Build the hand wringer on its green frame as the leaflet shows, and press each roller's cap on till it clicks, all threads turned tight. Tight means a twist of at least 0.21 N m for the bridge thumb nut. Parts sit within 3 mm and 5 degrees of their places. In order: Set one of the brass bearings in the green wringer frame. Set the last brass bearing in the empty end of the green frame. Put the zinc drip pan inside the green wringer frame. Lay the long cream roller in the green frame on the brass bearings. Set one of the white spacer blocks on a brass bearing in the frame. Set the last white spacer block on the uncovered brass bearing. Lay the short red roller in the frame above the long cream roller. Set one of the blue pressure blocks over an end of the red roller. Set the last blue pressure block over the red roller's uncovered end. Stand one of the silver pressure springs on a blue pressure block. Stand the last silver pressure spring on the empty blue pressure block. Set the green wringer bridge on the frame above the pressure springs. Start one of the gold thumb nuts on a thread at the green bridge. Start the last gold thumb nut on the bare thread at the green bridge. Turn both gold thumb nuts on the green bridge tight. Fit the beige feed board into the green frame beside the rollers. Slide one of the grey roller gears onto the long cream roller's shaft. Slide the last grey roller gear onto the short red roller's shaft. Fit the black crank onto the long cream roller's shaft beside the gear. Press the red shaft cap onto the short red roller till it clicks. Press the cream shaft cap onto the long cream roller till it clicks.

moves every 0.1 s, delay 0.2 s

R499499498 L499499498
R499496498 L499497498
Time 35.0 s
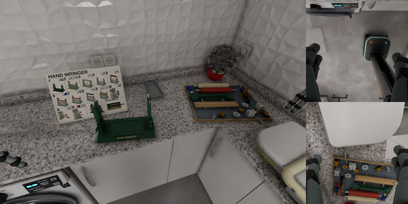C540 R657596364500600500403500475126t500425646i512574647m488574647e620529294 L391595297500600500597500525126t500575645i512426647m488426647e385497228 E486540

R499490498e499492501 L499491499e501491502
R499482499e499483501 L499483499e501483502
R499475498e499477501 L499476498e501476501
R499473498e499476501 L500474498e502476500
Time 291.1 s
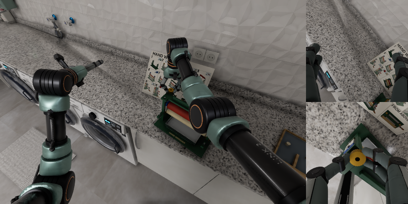C548 R524630390499600500600501494020t500481646i512517646m488518646e541579312 L429593380493549587587460529126t500575645i512426647m488426647e427623275 E500549

R501500498500554500500
R501500498500553500500
R501500498500546500500
R501500498500536500500
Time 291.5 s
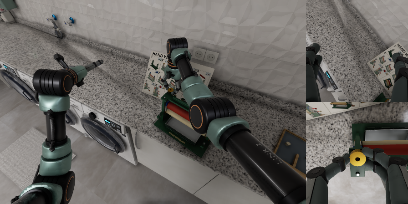C548 R524630390499600500567501426020t500481646i512517646m488518646e541580312 L429593380493549587587460529126t500575645i512426647m488426647e426623275 E500549

R501500499500521500500t500510497
hold
hold
hold
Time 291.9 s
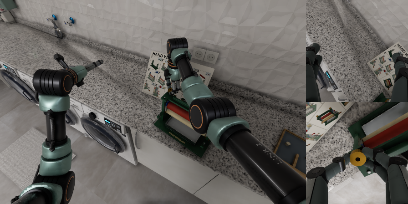C548 R524630390499600500538500407020t500481645i512517646m488519646e541579312 L429593380493549587587460529126t500575645i512426647m488426647e426623275 E500549

R501500498t500505499i500497500m500496499
Rt500499500i500499500m500499500
Rt500498500i500501500m500501500
Rt500497500i500503500m500503500
Rt500497500i500504500m500504500
Rt500494500i500506500m500506500
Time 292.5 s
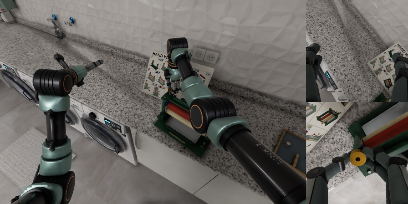C548 R524630390499600500538500407023t500479646i512518646m488520646e541580312 L429593380493549587587460529126t500575645i512426647m488426647e426623275 E500549

Rt500496500
Rm500502500
hold
Ri500501501
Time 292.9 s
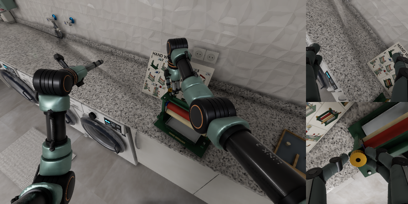C548 R524630390499600500538500408034t500474646i512524646m488526646e541580312 L429593380493549587587460529126t500575645i512426647m488426647e426623275 E500549

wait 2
R501488498t500498500i500502500m500501501 Lt500492500i500509500m500509500
R505480498500498500500 Lt500488500i500512500m500512500
R523485501502488502500 Lt500489500i500511500m500511500
R544499504503477504500 Lt500491499i500511499m500511499
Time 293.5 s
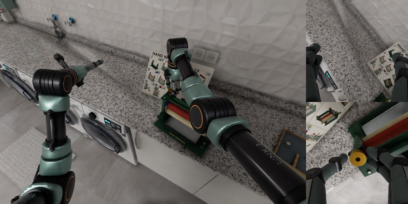C548 R524627390499600500538500408035t500473646i512526647m488526647e541579312 L429593380493549587587460529123t500571646i512431647m488431647e426623275 E500549

R557512504504471505500 Lt500493500i500511500m500511500
R560519503504470504500 Lt500494500i500511500m500511500
R562523499505469502500 Lt500494500i500512500m500512500
R560522495506469501500 Lt500493500i500512500m500512500
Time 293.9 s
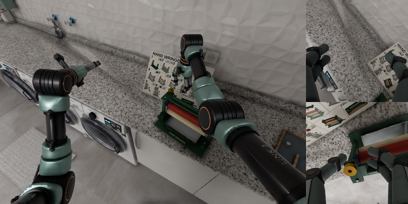C548 R545630392493600504570508429037t500472646i512527647m488527647e554586311 L429593380493549587587460529095t500558646i512447647m488447647e426623275 E500549

R560523490506468500500 Lt500493500i500512500m500512500
R557522488505468499500 Lt500492500i500512500m500512500
R556522484504469498500 Lt500491500i500512500m500512500
R554522482504470497500 Lt500491500i500512500m500512500
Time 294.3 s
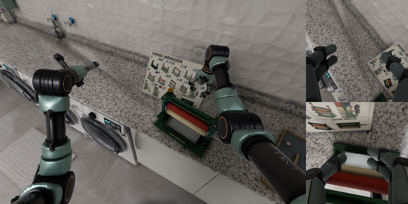C548 R567638390490599507592512462037t500472646i512527647m488526647e569594306 L429593380493549587587460529076t500552646i512459647m488459647e426623275 E500549

R554524478504470497500 Lt500491500i500505500m500505500
R551523475503470497500 Lt500491500i500505500m500505500
R550522472502470496500 Lt500488500i500503500m500503500
R550522469501469495500 Lt500495500i500501500m500501500
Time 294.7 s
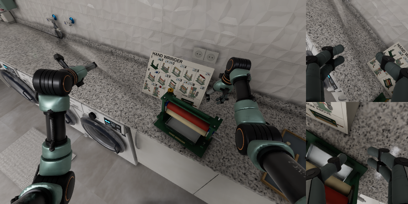C548 R589648383490599508599510504037t500472646i512527647m488526647e583601298 L429593380493549587587460529054t500541646i512469647m488469647e426623275 E500549

R549521466501469495500 Lt500493499i500507499m500507499
R550521463500468495500 Lt500497500i500501500m500501500
R548519461499468496500 Lt500493499i500505499m500505499
R544516461498469496500 Lt500485496i500509497m500509497
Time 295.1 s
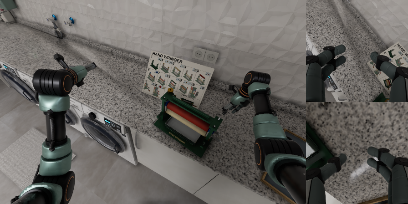C548 R610658370494600506588503547037t500472646i512527647m488526647e596605287 L429593380493549587587460529042t500532645i512474646m488474646e426623275 E500549

R544514460498469496500 Lt500498500i500498500m500498500
R540512461498470496500
R532508468498476497500
R520504479498484498500
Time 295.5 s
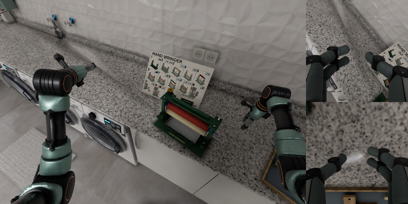C548 R631666352498600501555500584037t500472646i512527647m488526647e606606276 L429593380493549587587460529033t500525645i512476646m488476646e426623275 E500549

R508501490
R501500496 Lt500501500
R499499499500500500500
hold
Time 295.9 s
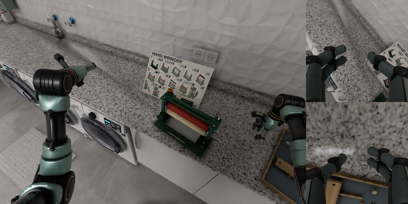C548 R637667347500600499542501591037t500472646i512527647m488526647e609606272 L429593380493549587587460529038t500528645i512473646m488473646e426623275 E500549

hold
hold
hold
R498498499 L498499498
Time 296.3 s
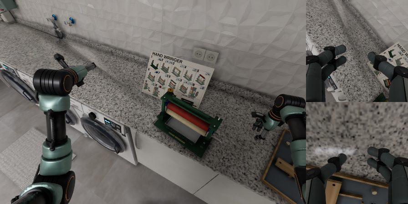C548 R637667347500600499542501591037t500472646i512527647m488526647e610606272 L429593380493549587587460529039t500529645i512473646m488473646e426623275 E500549

L498498497
hold
R498499499 L499499498
hold
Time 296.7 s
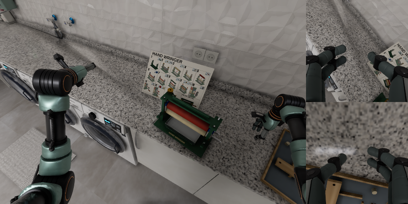C548 R637667347500600499542501591037t500472646i512527647m488526647e610606272 L429593379493549587587460529039t500529645i512473646m488473646e425622275 E500549

hold
B500499497
B500497488
B501494475
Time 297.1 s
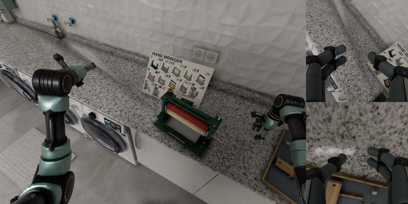C548 R636667347500600499542501591037t500472646i512527647m488526647e610606272 L429593379493549587587460529039t500529645i512473646m488473646e426623275 E500549

B501490462
B501486450
B501484440
B502482430
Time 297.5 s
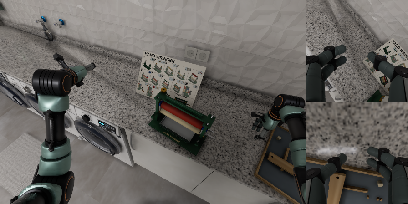C548 R637667347500600499542501591037t500472646i512527647m488526647e612606270 L429593379493549587587460529039t500529645i512473646m488473646e428623276 E500549

B502481426
B501479421
B501479421
B501479422
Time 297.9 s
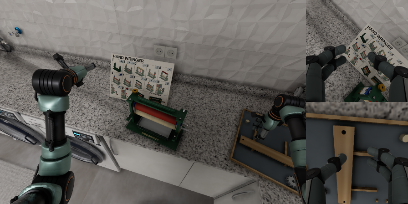C548 R636667347500600499542501591037t500472646i512527647m488526647e612606269 L429593379493549587587460529039t500529645i512473646m488473646e428623277 E500549

B501481426
B501482431
B501484440
B501487452
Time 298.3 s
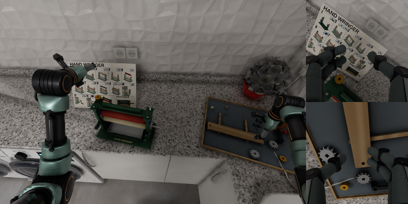C548 R636667347499600499542501591037t500472646i512527647m488526647e611606269 L428593379493549587587460529039t500529645i512473646m488473646e427623277 E500549

B501490462
B501494476
B500497489
hold
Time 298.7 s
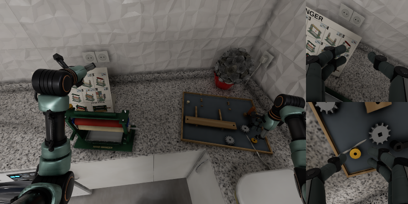C548 R636667347499600499542501591037t500472646i512527647m488526647e609606272 L428593379493549587587460529039t500529645i512473646m488473646e424623275 E500549

hold
hold
hold
hold
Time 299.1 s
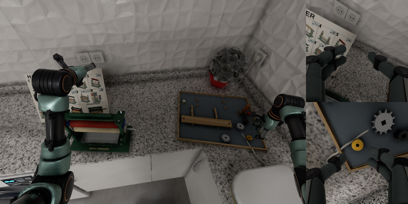C548 R636667347500600499542501591037t500472646i512527647m488526647e610606272 L429593379493549587587460529039t500529645i512473646m488473646e426623275 E500549

hold
hold
hold
R497508499
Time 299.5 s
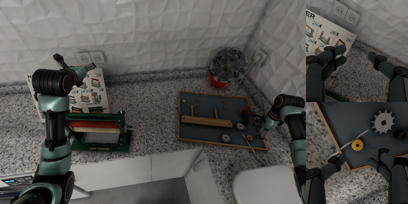C548 R636667347500600499542501591037t500472646i512527647m488526647e609606272 L428593379493549587587460529039t500529645i512473646m488473646e425623275 E500549

R496518499501500500500
R495525499
R497526499501500499500
R498523500
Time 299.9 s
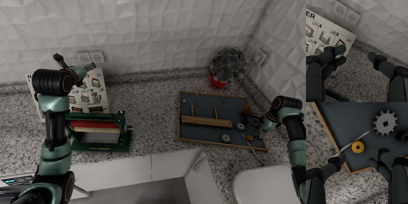C548 R636672347499600500542501591037t500472646i512527647m488526647e607607273 L429593379493549587587460529039t500529645i512473646m488473646e426623275 E500549

R498517499
R499508499
hold
hold
